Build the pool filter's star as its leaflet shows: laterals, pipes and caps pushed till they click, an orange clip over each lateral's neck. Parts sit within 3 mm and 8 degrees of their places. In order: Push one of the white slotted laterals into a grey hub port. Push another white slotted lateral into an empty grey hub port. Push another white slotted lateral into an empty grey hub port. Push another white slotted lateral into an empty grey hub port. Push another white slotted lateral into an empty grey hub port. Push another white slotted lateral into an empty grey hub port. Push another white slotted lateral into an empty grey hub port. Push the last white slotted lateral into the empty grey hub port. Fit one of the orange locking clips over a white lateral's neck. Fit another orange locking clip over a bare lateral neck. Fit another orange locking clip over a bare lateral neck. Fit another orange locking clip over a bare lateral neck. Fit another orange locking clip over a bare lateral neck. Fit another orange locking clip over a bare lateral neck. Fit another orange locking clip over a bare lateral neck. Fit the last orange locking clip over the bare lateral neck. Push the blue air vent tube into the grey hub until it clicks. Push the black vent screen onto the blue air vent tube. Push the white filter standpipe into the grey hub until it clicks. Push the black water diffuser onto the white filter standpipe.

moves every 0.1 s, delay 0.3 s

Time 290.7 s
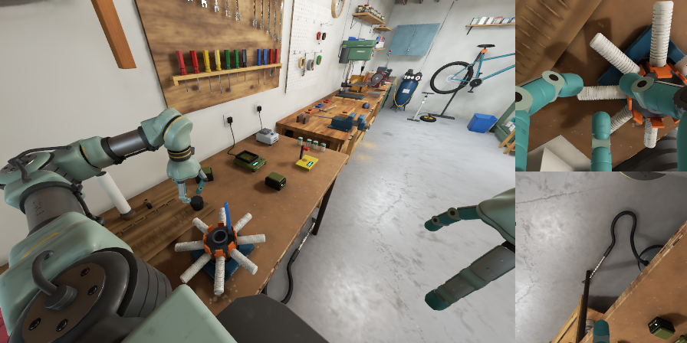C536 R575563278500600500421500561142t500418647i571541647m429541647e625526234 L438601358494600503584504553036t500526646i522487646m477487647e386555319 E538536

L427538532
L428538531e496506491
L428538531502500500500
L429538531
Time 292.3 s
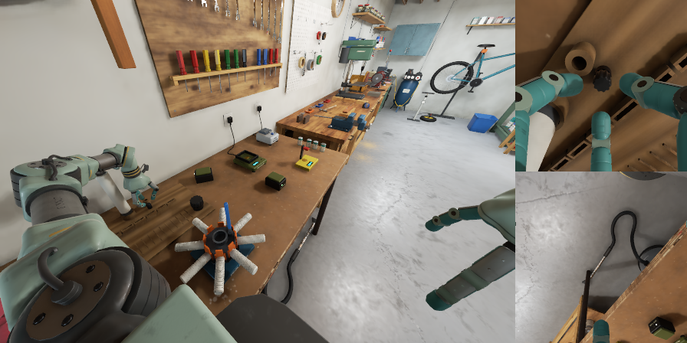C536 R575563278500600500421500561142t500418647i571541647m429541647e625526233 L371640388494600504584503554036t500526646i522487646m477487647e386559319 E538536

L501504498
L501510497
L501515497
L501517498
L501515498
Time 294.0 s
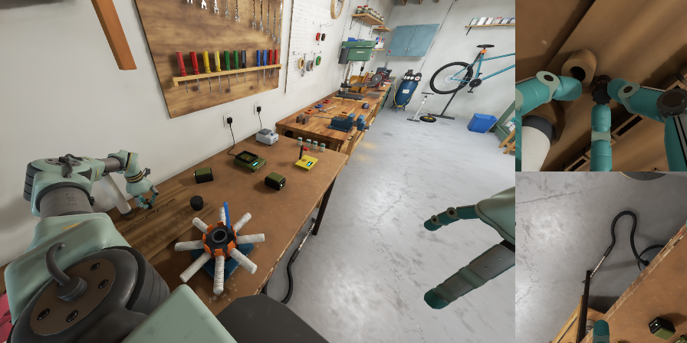C536 R574563279500600500421500561142t500418647i571541647m429541647e624526235 L370645390493600506584503554022t500515647i522486641m486491647e388559324 E538536

Lt500477482i469518482m532519468
Li480511488m529519470
Li484508492
Lt500479484m528519471
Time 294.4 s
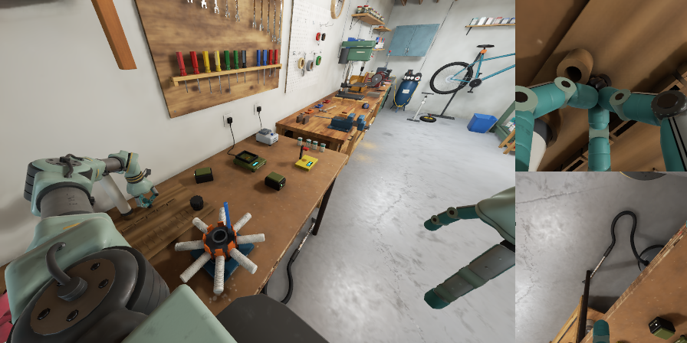C536 R575563279500600500421500561142t500418647i571541647m429541647e624526235 L371646389494600505584502554000t500505641i508496634m495495642e388559323 E538536

hold
Li484508491
hold
L497503499
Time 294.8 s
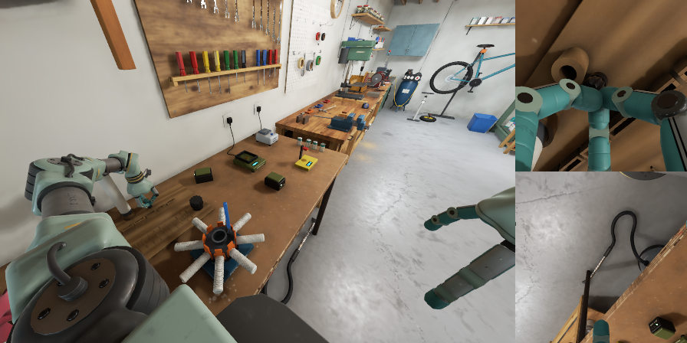C536 R574563278500600500421500561142t500418647i571541647m429541647e624526235 L371646389495600505584502554000t500505642i508497635m495495642e388559324 E538536

L500495497
L506484495
L523473487499500500500t500475482i480509488m531520469
L541463480t500477484i482508489m528519473
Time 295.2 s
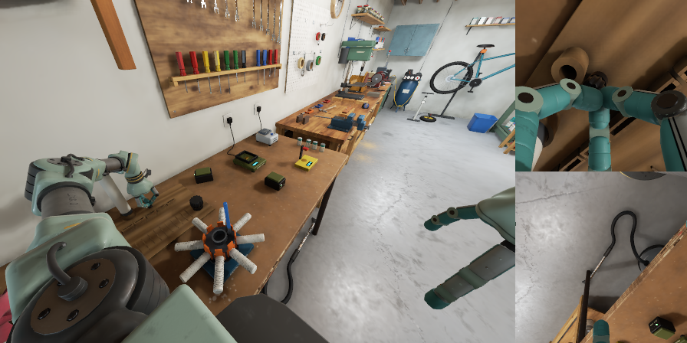C536 R574563278500600500421500561142t500418647i571541647m429541647e624526235 L371646389495600505585502553000t500505642i508497635m496496641e388559324 E538536

L557455472500500502500t500503505i509493510m494500506
L564451469500500503500t500502504i508493509m495501505
L550462475t500500503i507494508m497502503
L531477484t500497501i501499503m502503501
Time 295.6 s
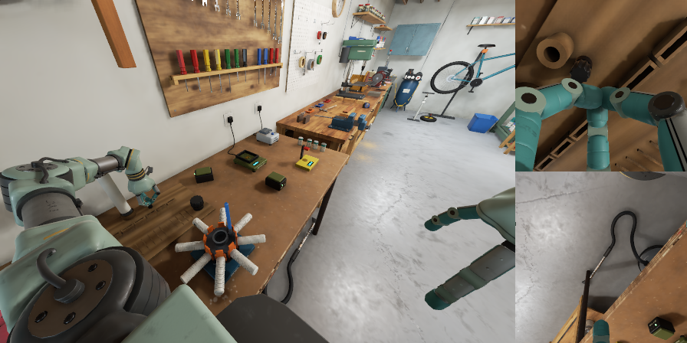C536 R575563278500600500421500561142t500418647i571541647m429541647e625526233 L379640384495600503585502553000t500504643i508498638m497495642e385558316 E538536

Lt500497500i497501501m504504500
Li496502500
L501498499i495502500
Li495503500
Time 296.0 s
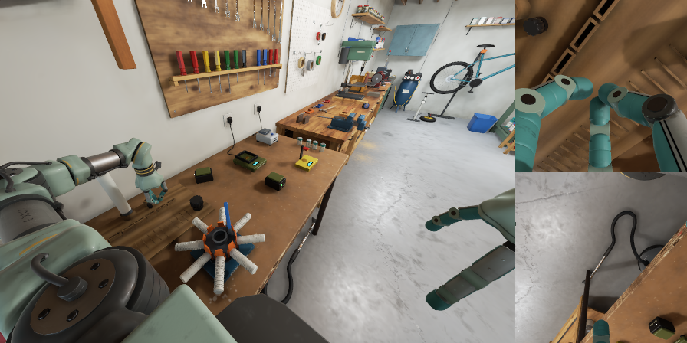C536 R575563278500600500421500561142t500418647i571541647m429541647e624526234 L393629378492600504584505553005t500506647i514492647m493494647e379557309 E538536

hold
L499496499500498500500t500506499i501500500m495499498
L492492502501493500500t500514499i508495500m488495499
L483490507501486499500t500517499i512493500m486493499
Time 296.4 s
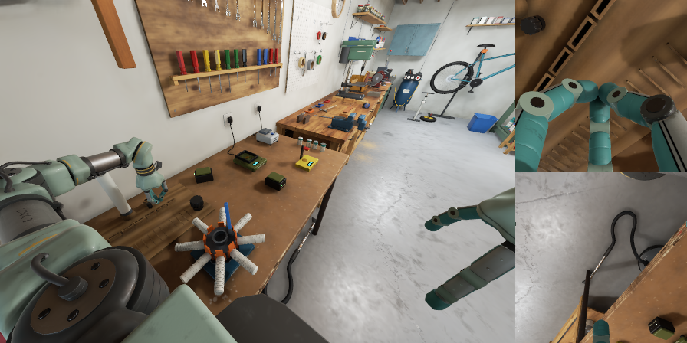C536 R575563278500600500421500561142t500418647i571541647m429541647e625526233 L394629378493600503584505553001t500506648i509494647m494495648e380557309 E538536

L473493512502476499500i510494500
L466500515503467498500t500506500
L463508517504461498500
L462514516504458498500
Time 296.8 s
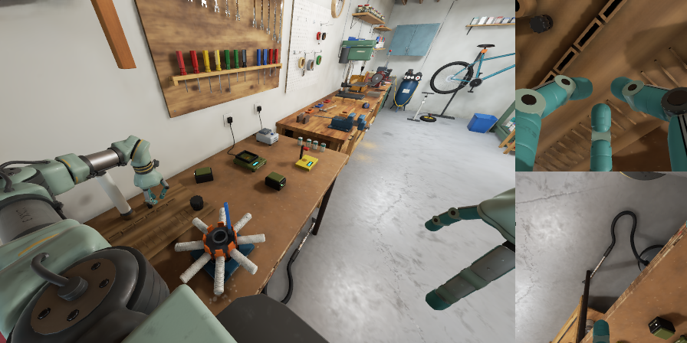C536 R575563278500600500421500561142t500418647i571541647m429541647e625526234 L391627379493600503580504560023t500521647i517490647m484491647e379557309 E538536

L463519516504457498500
L467522515503460498500
L474525511503470498500
L482524508502481499500
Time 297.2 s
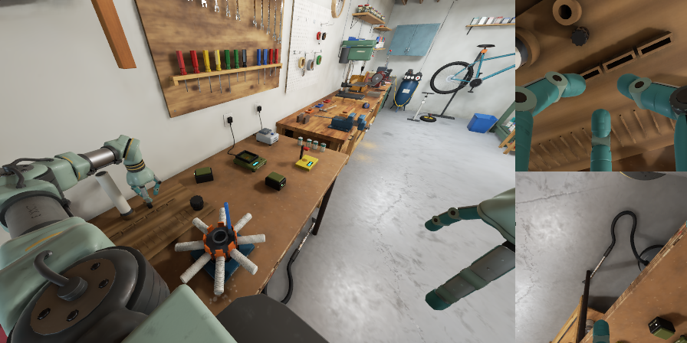C536 R575563278500600500421500561142t500418647i571541647m429541647e625526234 L380630384494600504551500586032t500524647i520488647m480488647e382557312 E538536

L489517503
R500499498
hold
hold
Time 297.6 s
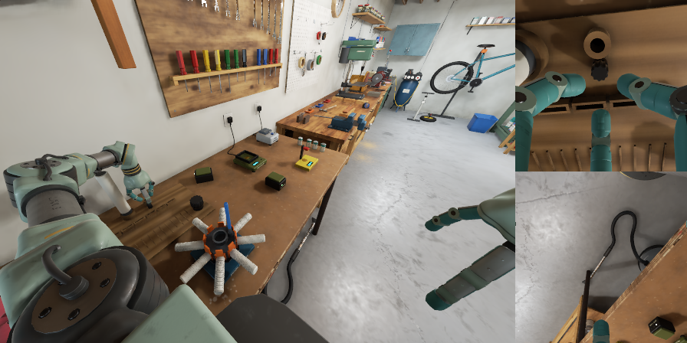C536 R575563278500600500421500561142t500418647i571541647m429541647e625526233 L372638388495600504522497597032t500524647i521488647m480488647e386558318 E538536

hold
hold
L501505499
L501511500
L501517500
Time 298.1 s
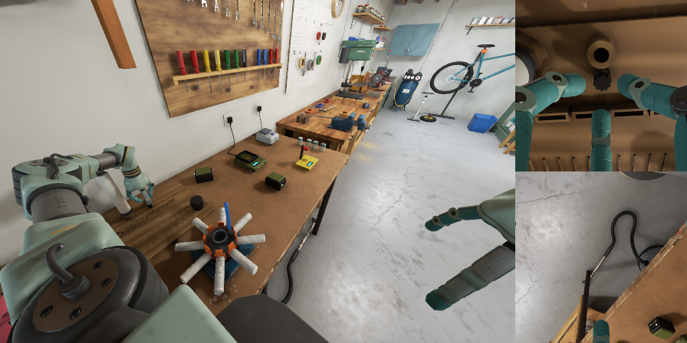C536 R575563278500600500421500561142t500418647i571541647m429541647e625526233 L371640388494600504520497598032t500524647i521488647m480488647e387558320 E538536

L500518500
L500516499
L500513498
hold
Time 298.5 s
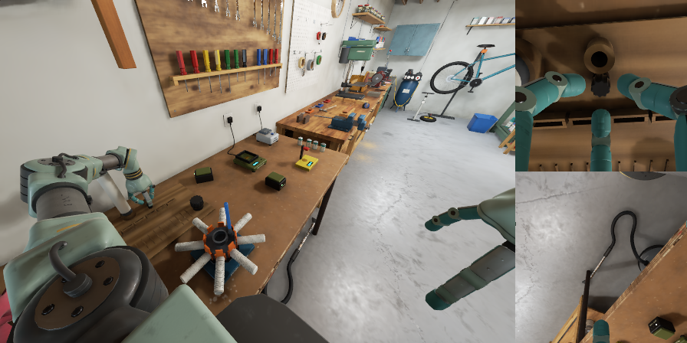C536 R575563278500600500421500561142t500418647i571541647m429541647e625526233 L371643389495600504521497598032t500524647i521488647m480488647e388558321 E538536

hold
hold
Lt500495500i496503500m504503500
Lt500494500i495503500m505503500
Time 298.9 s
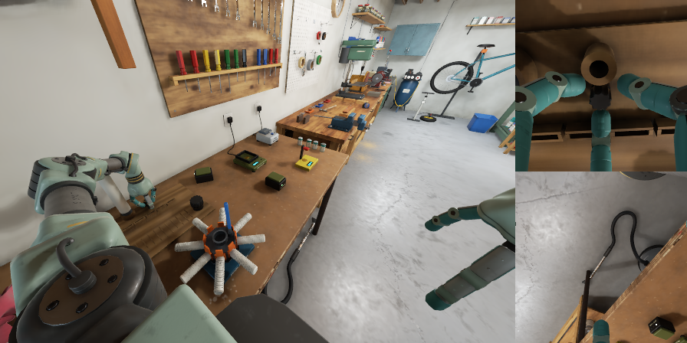C536 R575563278500600500421500561142t500418647i571541647m429541647e625526233 L371648389494600504521497598032t500524647i521488647m480488647e390559323 E538536

Lt500494500i495503500m505503500
Lt500494500i495503500m505503500
Lt500494500i495503500m505503500
Lt500494500i495503500m505503500
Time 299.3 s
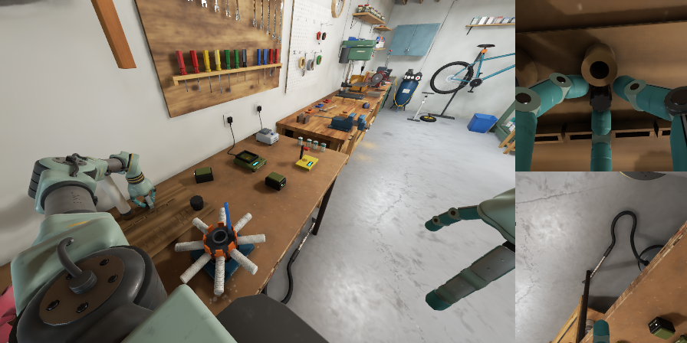C536 R575563278500600500421500561142t500418647i571541647m429541647e625526233 L371648389494600504521497598023t500519647i517490647m483490647e390559324 E538536

Lt500499499i498501499m502501499
Lt500486492i482510488m518510488
Lt500474483i467519473m532519473
Lt500466475i460523460m540523460
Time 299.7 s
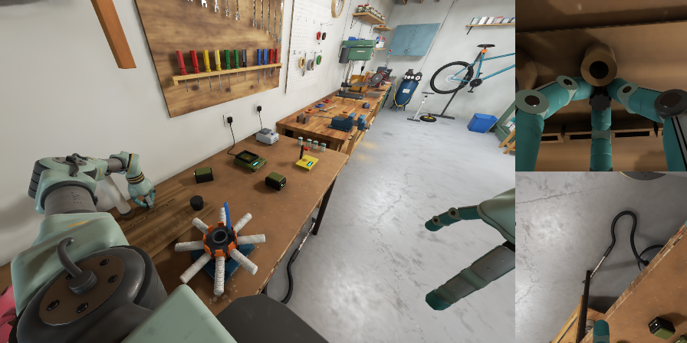C536 R575563278500600500421500561142t500418647i571541647m429541647e625526233 L371648389494600504521497598015t500515648i514492648m487492648e390559324 E538536

Li461522461m539522461
Lt500468476i461522462m538522462
hold
Lt500469477m538523462
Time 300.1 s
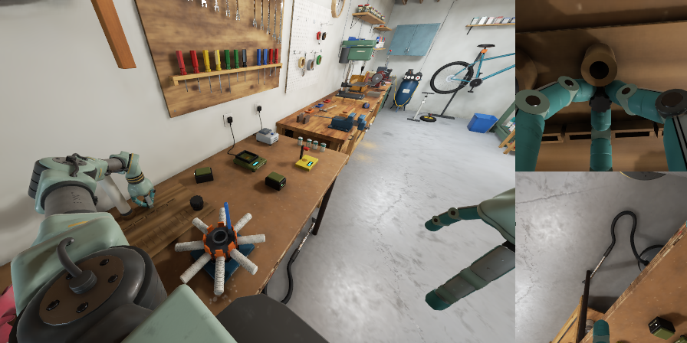C536 R575563278500600500421500561142t500418647i571541647m429541647e625526233 L371648389494600504521497598010t500513646i512493646m489493646e390559324 E538536

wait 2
L504488497
L510478494
L525468487
L540462478e475497467
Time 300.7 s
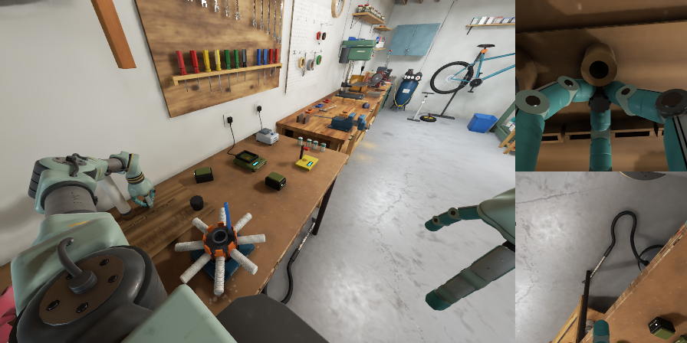C536 R575563278500600500421500561142t500418647i571541647m429541647e625526233 L371648389494600504521497598010t500512645i512493646m489493646e390559324 E538536

L555458472500500501500e475497464
L563454469501500502500e480498471
L567452468e486497478
L569451467500499503500e491495486
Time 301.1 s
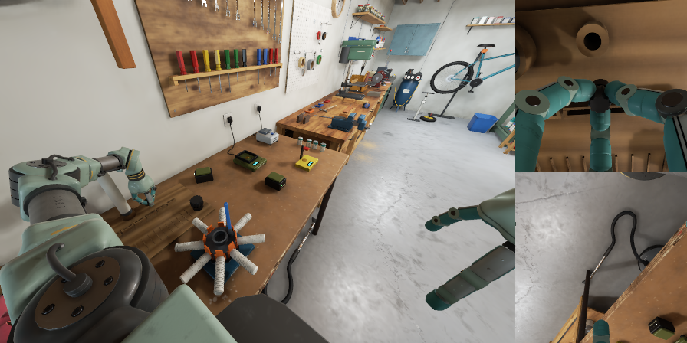C536 R575563278500600500421500561142t500418647i571541647m429541647e625526233 L377641386495600504521497598010t500512645i512493646m489493646e385558317 E538536

L569451466e496495494
L570451466500500502500e501495503
L569451465500500502500e505496509
L570451465
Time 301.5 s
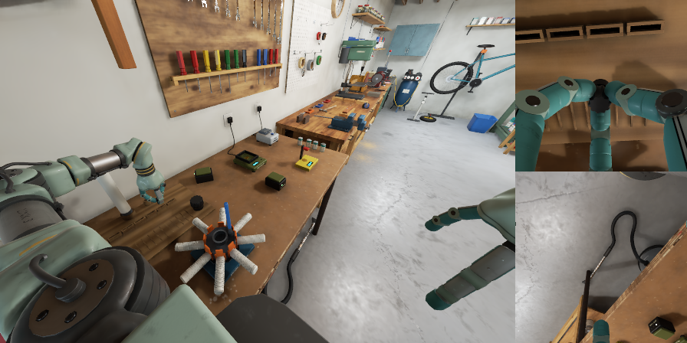C536 R575563278500600500421500561142t500418647i571541647m429541647e625526234 L396628378493600505520497598010t500512645i512493646m489493646e379557308 E538536

L570451465499500502500
L570452465
L570453465499500502500
L570454465
